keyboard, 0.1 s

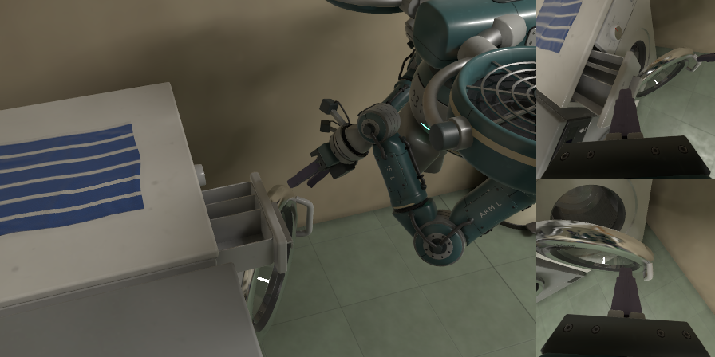R 93 944 1031, -58 81 4, 29 16 94, 0. L 36 720 788, -60 77 22, 67 33 67, 0. Camera 1595, -2 67 74, 100 2 0

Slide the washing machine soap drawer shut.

R> f9 L> f9
